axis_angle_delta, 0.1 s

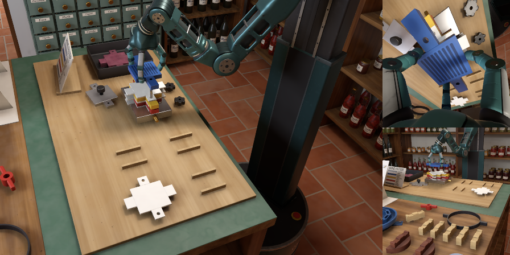R 410 -307 165, 0 1 -100, -18 98 1, 94, tips 0 -60 153, 43 25 152, -49 28 152. Base. Camera 1082 557 856, -55 -52 -65, -72 69 6

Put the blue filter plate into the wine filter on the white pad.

position: 0.0 0.0 -0.7; rotation: -0.11 0.02 -0.99 0.3; gripper: 7.9; thumb: 0.0 1.8 -0.1; index: -1.9 -1.1 -0.4; middle: 2.3 -1.3 -0.3
